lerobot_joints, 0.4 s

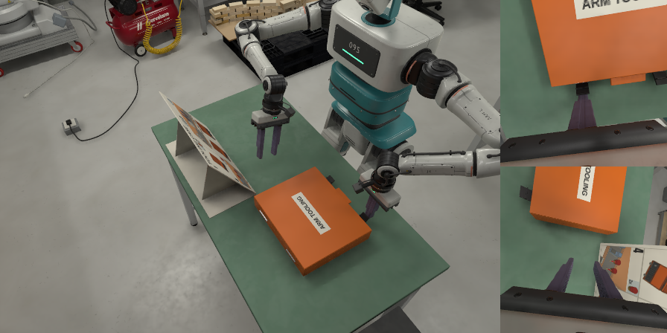R joints 81 26 -90 106 -112 75 -8, 472 -19 110, 26 19 -95, 97 -3 26, 50. L joints 85 84 -112 130 72 -70 48, 299 345 36, 0 -1 -100, -3 -100 1, 0. Torso joints 390. Base. Camera 922 721 1087, -29 -57 -77, -86 51 -5
{"right_j1.pos": 80.9, "right_j2.pos": 26.0, "right_j3.pos": -90.4, "right_j4.pos": 105.8, "right_j5.pos": -112.3, "right_j6.pos": 74.7, "right_j7.pos": -7.6, "right_grip.pos": 39, "left_j1.pos": 85.1, "left_j2.pos": 83.5, "left_j3.pos": -111.8, "left_j4.pos": 129.7, "left_j5.pos": 72.0, "left_j6.pos": -69.9, "left_j7.pos": 47.6, "left_grip.pos": 0, "t1.pos": 390.0, "forward.pos": 0.0, "left.pos": 0.0, "turn_left.pos": 0.0}

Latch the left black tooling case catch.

{"right_j1.pos": 80.9, "right_j2.pos": 26.0, "right_j3.pos": -90.4, "right_j4.pos": 105.8, "right_j5.pos": -112.3, "right_j6.pos": 74.7, "right_j7.pos": -7.6, "right_grip.pos": 39, "left_j1.pos": 86.4, "left_j2.pos": 81.5, "left_j3.pos": -109.7, "left_j4.pos": 127.4, "left_j5.pos": 75.2, "left_j6.pos": -71.8, "left_j7.pos": 46.6, "left_grip.pos": 0, "t1.pos": 390.0, "forward.pos": 0.1, "left.pos": 0.0, "turn_left.pos": 0.0}
